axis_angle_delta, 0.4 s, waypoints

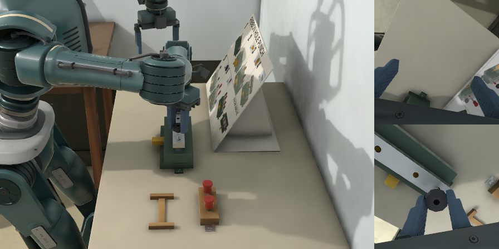R 379 -39 926, 0 0 -100, 76 -65 0, 30. L 324 338 992, -1 0 -100, 94 34 -1, 110. Base. Camera 356 -1261 1673, 3 85 -52, 100 -4 0

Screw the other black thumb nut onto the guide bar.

right position: 0.0 0.0 -0.6; rotation: 0.66 -0.64 -0.39 0.1; gripper: 2.4
base: 0.0 0.0 0.0
